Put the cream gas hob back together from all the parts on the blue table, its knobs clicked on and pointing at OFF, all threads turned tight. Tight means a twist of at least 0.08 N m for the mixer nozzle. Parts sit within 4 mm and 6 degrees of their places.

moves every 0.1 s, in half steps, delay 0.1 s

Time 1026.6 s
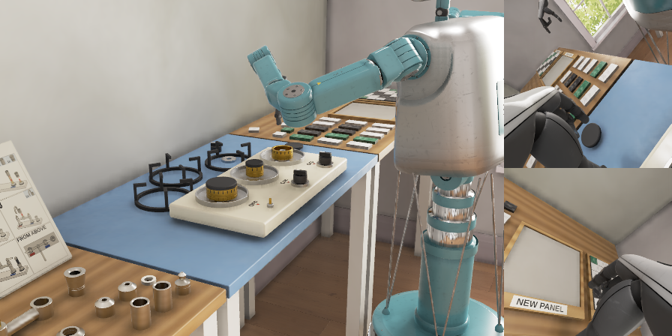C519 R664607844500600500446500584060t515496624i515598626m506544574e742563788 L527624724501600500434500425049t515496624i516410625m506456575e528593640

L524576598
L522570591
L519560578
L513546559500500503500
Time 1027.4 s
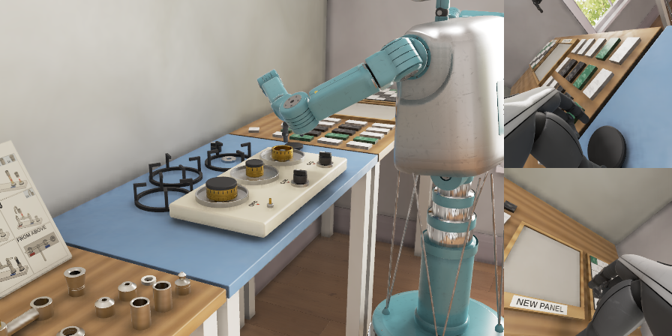C519 R664607844500600500446500584060t515496624i515598626m506544574e742563788 L534646751500600500433499426049t515496624i516410625m506456575e532605667

hold
hold
L500516500
L502530501501500498500
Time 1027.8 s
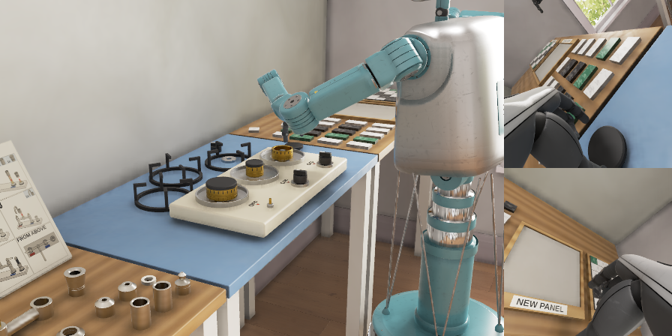C519 R664607844500600500446500584060t515496624i515598626m506544574e742563788 L534646751499600500433500426049t515496624i516410625m506456575e532605667

L502534501
L500528500
L500522500
L500516500
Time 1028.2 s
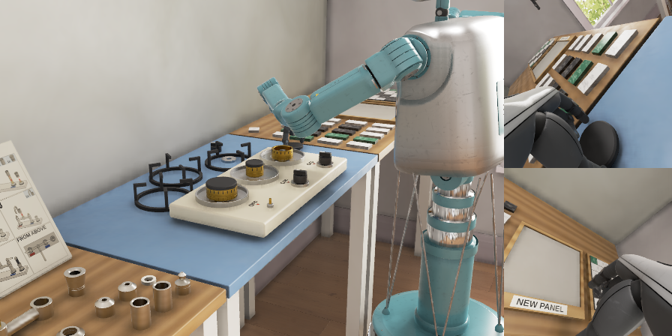C519 R664607844500600500446500584060t515496624i515598626m506544574e742563788 L534653751500600500433500426049t515496624i516410625m506456575e534608667

L500510500
hold
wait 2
Lt500495500i500506500
hold
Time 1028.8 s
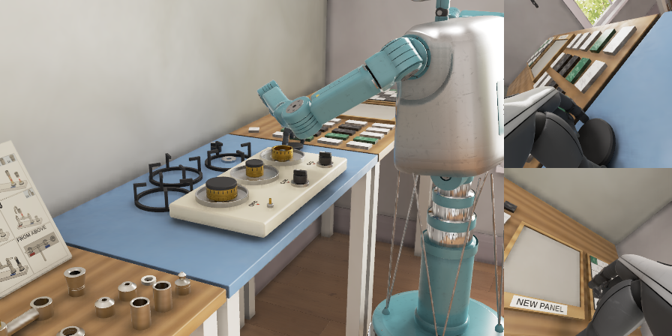C519 R664607844500600500446500584060t515496624i515598626m506544574e742563788 L534654751500600500433500426048t515496624i516410625m506456575e534608667

Lt500495500i500506500
Lt500495500i500506500
Li500501500
Li500505500m500500499
Lt500491500i500510500m500500497
Lt500487499i500515499
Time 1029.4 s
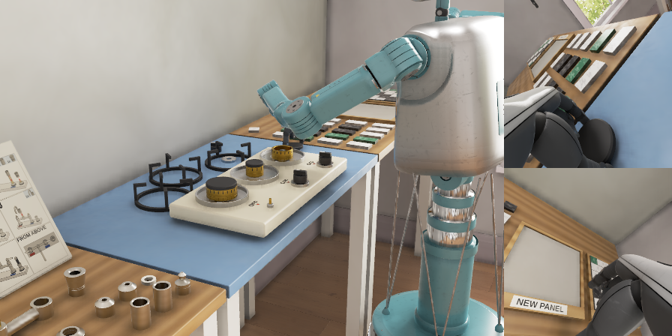C519 R664607844500600500446500584060t515496624i515598626m506544574e742563788 L534654751500600500433500426040t515491624i516416625m506456575e534608667

L500498500i501513499m500500497
L497496500t501485499i501514499m500500497
L497490500m500500497
L500482500t501486499m500500497
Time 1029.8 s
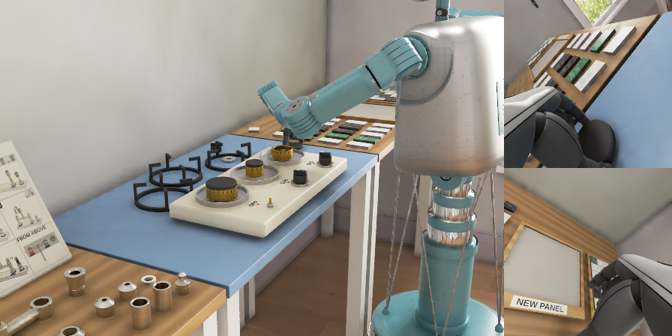C519 R664607844500600500446500584060t515496624i515598626m506544574e742563788 L534654751500600500433500426039t515491624i515417625m506456571e534608667

L499474489
L495470472t500486499m500500497
L490464451e484480451
L485456432m500500497e484474433
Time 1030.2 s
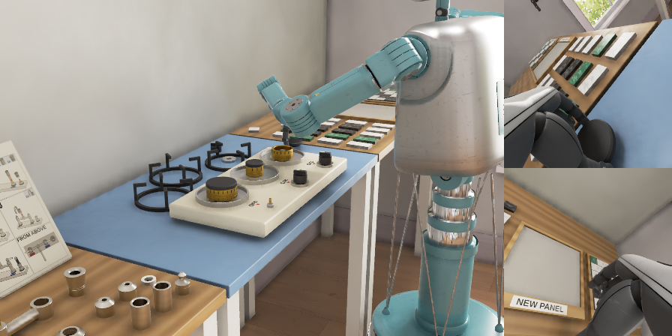C519 R664607844500600500446500584060t515496624i515598626m506544574e742563788 L533649748500600500433500426039t515491624i515417625m506456567e533607664

L481448412e486470419
L480444398m500499498e491464407
L478444391
L477446387
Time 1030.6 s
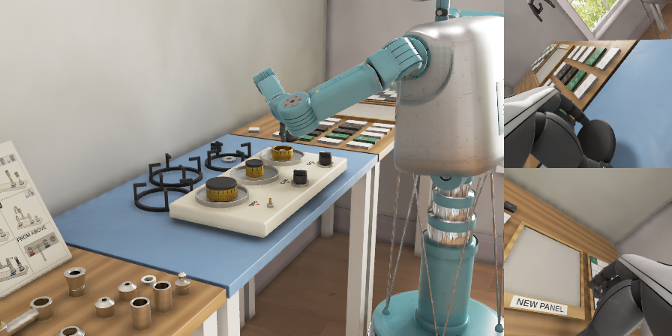C519 R664607844500600500446500584060t515496624i515598626m506544574e742563788 L530639731500600501433500426039t515491624i515417625m506456564e530600647

L478454388
L478462391
L477476398
L480492408
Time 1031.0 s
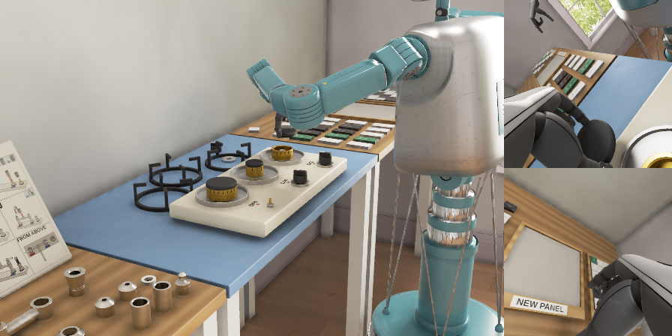C519 R664607844500600500446500584060t515496624i515598626m506544574e742563788 L524628705500600501433501426039t515491624i515417625m506455564e533587622

L485506423
L487510441
L492508464
hold
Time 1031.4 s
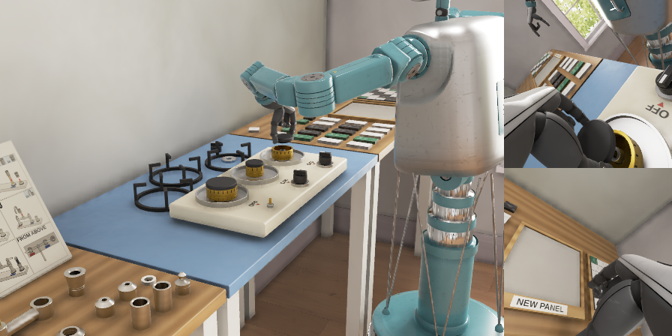C519 R664607844500600500446500584060t515496624i515598626m506544574e742563788 L521629690500600501433501426039t515491624i515417625m506455564e537578613

L500500497
hold
hold
L502508501
L502518501499502502500
